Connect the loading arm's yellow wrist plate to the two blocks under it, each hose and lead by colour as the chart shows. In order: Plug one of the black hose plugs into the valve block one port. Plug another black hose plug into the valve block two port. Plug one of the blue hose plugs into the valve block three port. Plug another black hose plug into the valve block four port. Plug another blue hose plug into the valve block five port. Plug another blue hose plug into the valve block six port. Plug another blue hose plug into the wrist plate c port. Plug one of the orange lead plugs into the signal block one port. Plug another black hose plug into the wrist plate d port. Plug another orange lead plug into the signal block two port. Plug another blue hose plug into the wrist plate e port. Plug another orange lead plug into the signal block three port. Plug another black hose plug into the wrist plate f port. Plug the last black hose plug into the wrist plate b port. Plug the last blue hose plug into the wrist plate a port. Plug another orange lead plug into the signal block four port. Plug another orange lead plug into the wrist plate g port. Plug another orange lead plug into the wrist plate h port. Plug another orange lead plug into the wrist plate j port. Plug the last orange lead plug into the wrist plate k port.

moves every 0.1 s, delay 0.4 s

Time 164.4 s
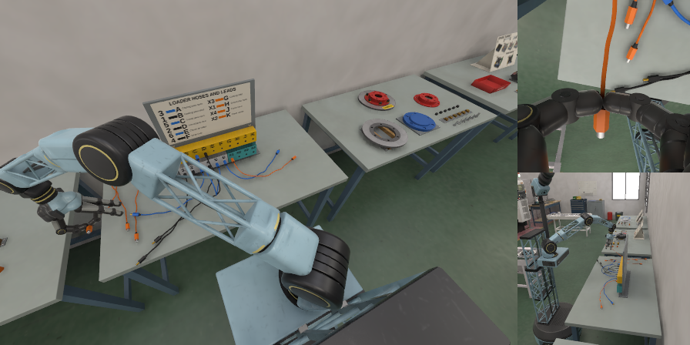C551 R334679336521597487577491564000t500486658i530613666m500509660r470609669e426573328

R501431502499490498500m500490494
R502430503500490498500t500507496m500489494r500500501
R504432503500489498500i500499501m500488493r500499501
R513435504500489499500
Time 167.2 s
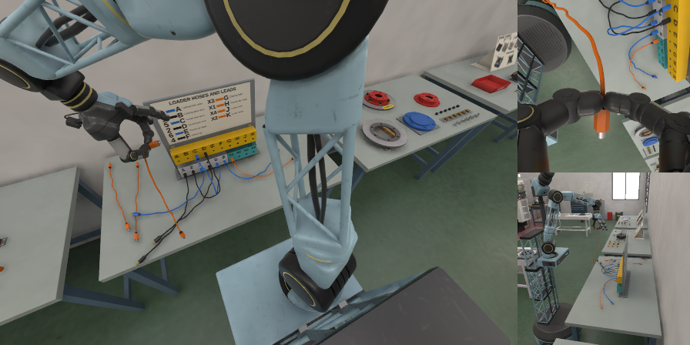C551 R418600359527594521500478597000t500488658i530599674m500509661r470600674e504506305

R500499500
hold
hold
R518500507501496499500
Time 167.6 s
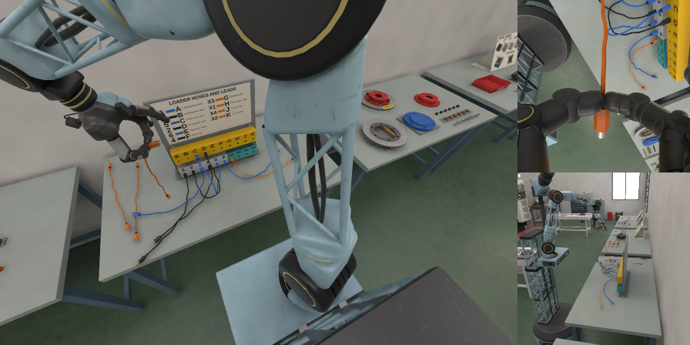C551 R418600359527594521500478597000t500487658i530595676m500509661r470596676e504506305

R538499514503493498500
R555498521504490497500t500512493m500482488
R562498525503488497500t500514491m500479485
R564499528503487496500t500516490m500476483
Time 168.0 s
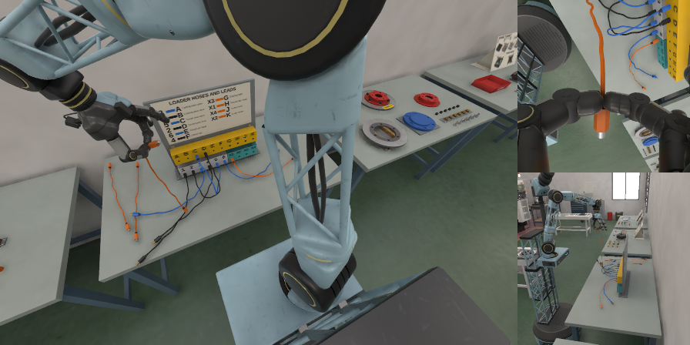C551 R420600360528593522498477597000t500487658i530595676m500509661r470595676e506506304

R566499529503488496500t500517488m500473480
R567499529502488496500t500519486m500471477
R566500530501487495500t500521485m500468474
R566499530501487495500
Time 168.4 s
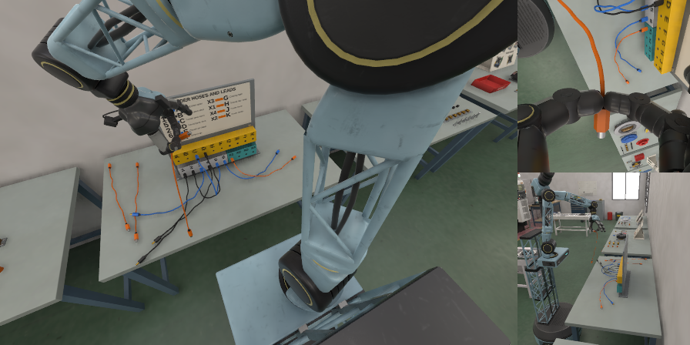C551 R441600369527592530483474595000t500488658i530595676m500509661r470595676e516503295

R566499529501487495500
R566499529499487495500
R566499530498487495500
R565500532498487496500
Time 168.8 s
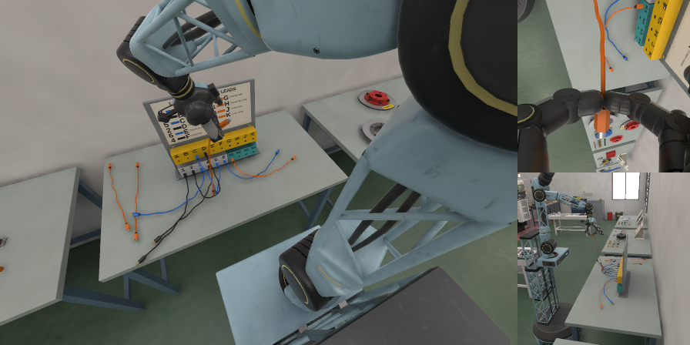C551 R469600381526589536464474590000t500488658i530595676m500509661r470595676e529502281

R566499532497486496500
R565500533496486497500
R563501536496486498500
R560502538496486498500
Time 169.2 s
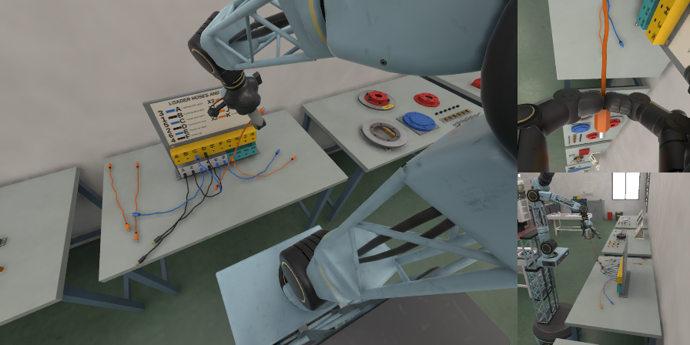C551 R496600393524589539446479582000t500488659i530595676m500509661r470595676e535502272

R557502539496487498500
R553503539496488499500
R551504540497488500500
R550504541497488501500
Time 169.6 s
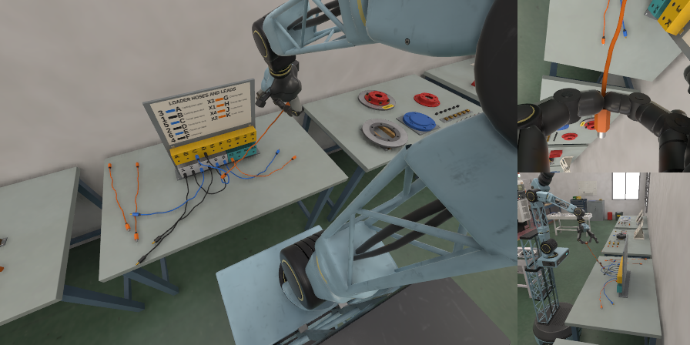C551 R523601407519591537429486570000t500488659i530595676m500509661r470595676e537502273

R549504541496488502500
R548504542496488502500
R548505542497488502500
R548505541498488502500
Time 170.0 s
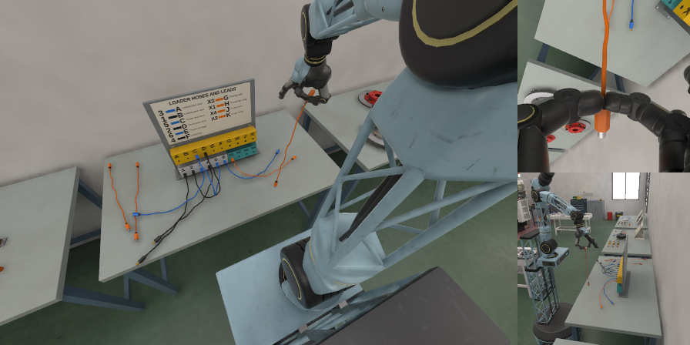C551 R545602423512593534418490556000t500488659i530595676m500509661r470595676e533502287

R545509540498488503500
R541515540498488504500
R523528533498488504500
R496544520499488504500
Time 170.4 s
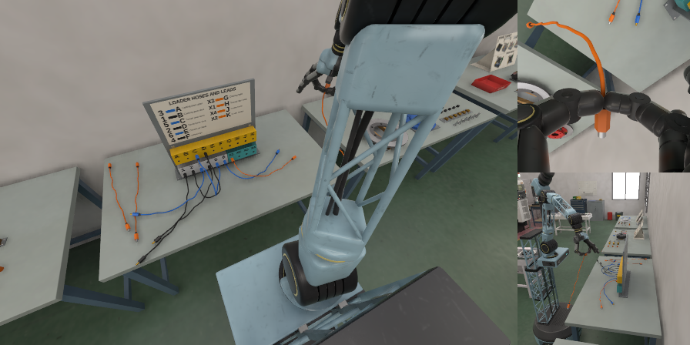C551 R565604440502596529410490542000t500488658i530595676m500509661r470595676e529505311

R471552504500488504500
R456553492500488504500
R450551487500488505500
R449551486500488505500
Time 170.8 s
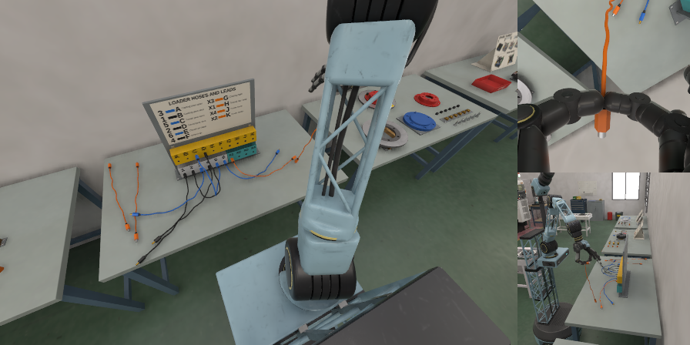C551 R577613455492597524404485525000t500488658i530595676m500509661r470595676e533513336

R449550487500488505500
R449550486499488506500
R450549487499489506500
R451550487499489506500
